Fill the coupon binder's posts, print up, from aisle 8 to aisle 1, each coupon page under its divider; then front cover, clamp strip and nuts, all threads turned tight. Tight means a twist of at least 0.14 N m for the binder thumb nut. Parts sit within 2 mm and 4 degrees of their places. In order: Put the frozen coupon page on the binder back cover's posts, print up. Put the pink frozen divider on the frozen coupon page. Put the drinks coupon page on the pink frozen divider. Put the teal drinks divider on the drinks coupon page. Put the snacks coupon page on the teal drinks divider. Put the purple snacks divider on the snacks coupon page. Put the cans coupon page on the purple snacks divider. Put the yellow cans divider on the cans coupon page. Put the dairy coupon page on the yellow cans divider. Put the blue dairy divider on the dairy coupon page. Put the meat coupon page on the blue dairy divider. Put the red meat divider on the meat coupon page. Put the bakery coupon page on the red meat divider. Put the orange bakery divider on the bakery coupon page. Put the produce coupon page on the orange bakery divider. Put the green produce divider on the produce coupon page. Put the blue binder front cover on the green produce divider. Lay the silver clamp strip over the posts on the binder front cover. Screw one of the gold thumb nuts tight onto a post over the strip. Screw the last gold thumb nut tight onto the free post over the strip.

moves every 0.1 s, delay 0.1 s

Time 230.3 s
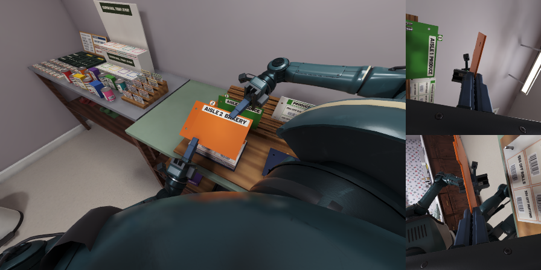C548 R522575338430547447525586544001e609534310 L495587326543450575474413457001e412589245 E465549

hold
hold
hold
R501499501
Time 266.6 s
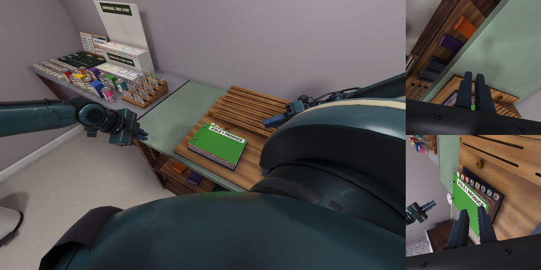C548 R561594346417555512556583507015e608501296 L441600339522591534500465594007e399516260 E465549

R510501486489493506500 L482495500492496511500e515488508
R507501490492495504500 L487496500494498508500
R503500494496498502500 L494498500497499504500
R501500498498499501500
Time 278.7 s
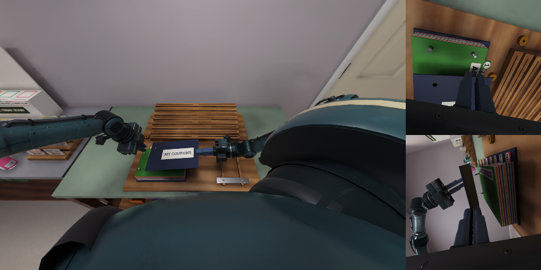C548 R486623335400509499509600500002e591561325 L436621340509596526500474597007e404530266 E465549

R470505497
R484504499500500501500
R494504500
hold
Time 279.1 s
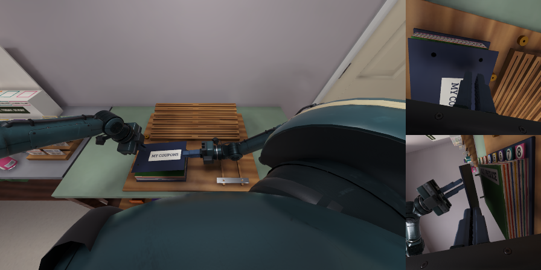C548 R477625334400508499508600500002e585567326 L436621340509596526500474597007e404530266 E465549

hold
hold
hold
R500500498500500501500
R500500496
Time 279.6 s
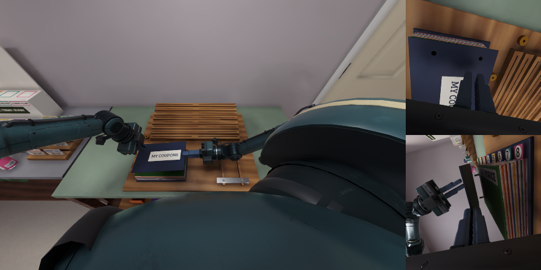C548 R477625334400508499508600500002e585567326 L436621340509596526500474597007e404530266 E465549

R500501495500501502500
R501502495
R501503497
R500502499
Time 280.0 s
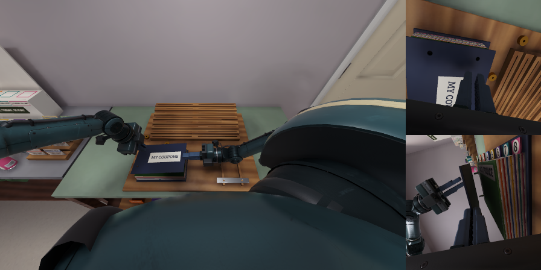C548 R478626332400507500507600500002e586568326 L436621340509596526500474597007e404530266 E465549

hold
hold
R500500499
hold
hold
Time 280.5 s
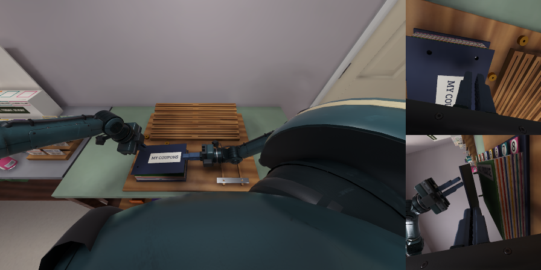C548 R478626332400507500507600500002e585569325 L436621340509596526500474597007e404530266 E465549

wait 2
R500502500
R500504500
R500506500
R500506500
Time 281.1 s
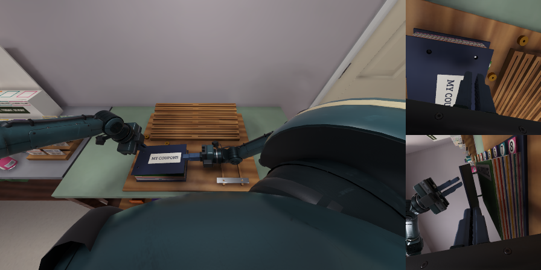C548 R478627332400507500507600500002e585570325 L436621340509596526500474597007e404530266 E465549

R501506501
R501505501
R500503500
R499502500
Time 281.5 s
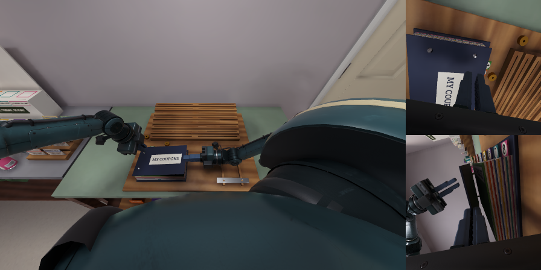C548 R478630332400507500507600500002e584571325 L436621340509596526500474597007e404530266 E465549

R499502500
hold
R500501499
R501501498
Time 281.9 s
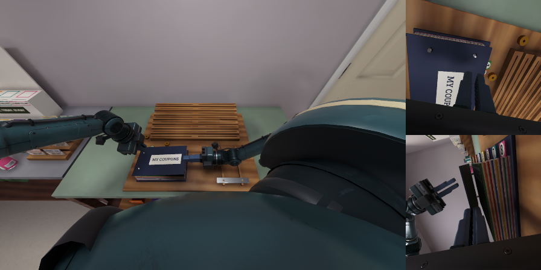C548 R477630332400506500506600500002e583571325 L436621340509596526500474597007e404530266 E465549

R501501499
hold
R500500501
R499500501
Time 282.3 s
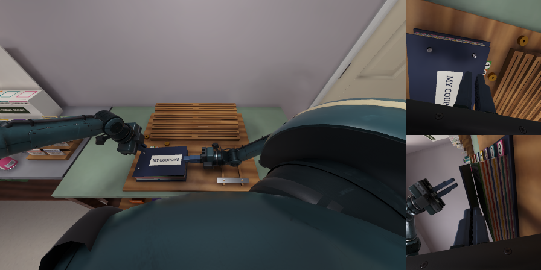C548 R478631332400507500507600500002e584571325 L436621340509596526500474597007e404530266 E465549

hold
R500500500
hold
hold
R500500500500499500515
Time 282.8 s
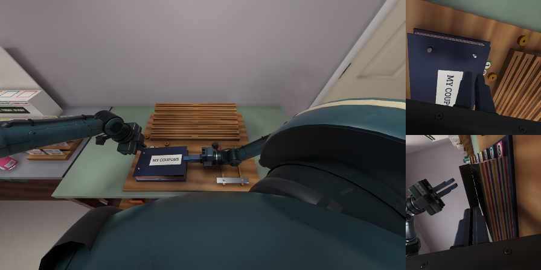C548 R478631332400507500507600500003e583571325 L436621340509596526500474597007e404530266 E465549

hold
hold
hold
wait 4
R501500500
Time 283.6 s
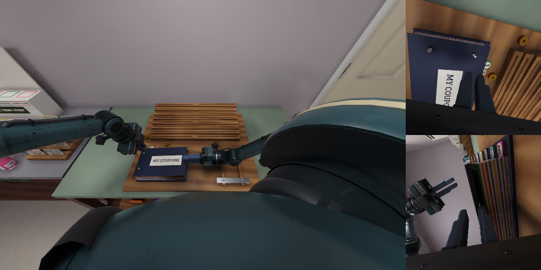C548 R478631332400507499507600500017e583571325 L436621340509596526500474597007e404530266 E465549

R503500500
R504500500
R504499500
R503499500
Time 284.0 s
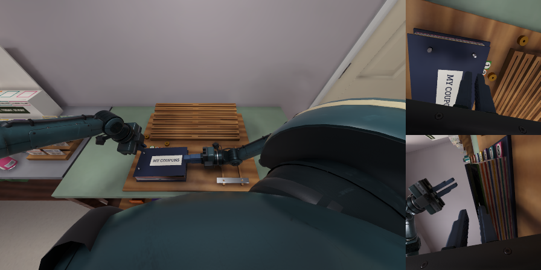C548 R479631332400507499507600500017e584571325 L436621340509596526500474597007e404530266 E465549

hold
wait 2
R500501500
R500502500
R499503500
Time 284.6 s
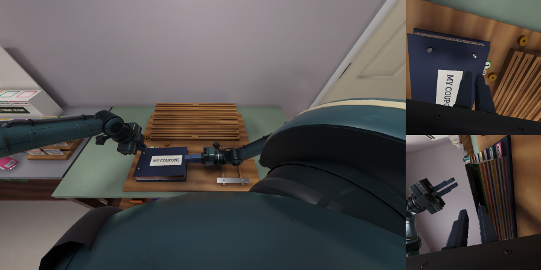C548 R479631332400507499507600500017e584571325 L436621340509596526500474597007e404530266 E465549

R499504500
R500505500
R500505500
R500504500
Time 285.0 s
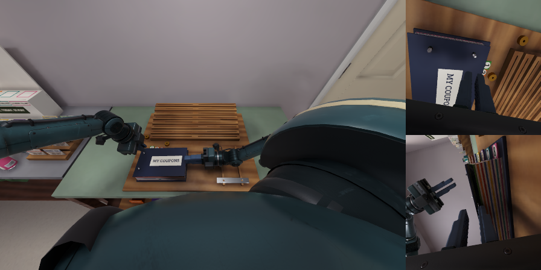C548 R479633332400507499507600500017e583572325 L436621340509596526500474597007e404530266 E465549

R500504500
hold
R500501500
hold
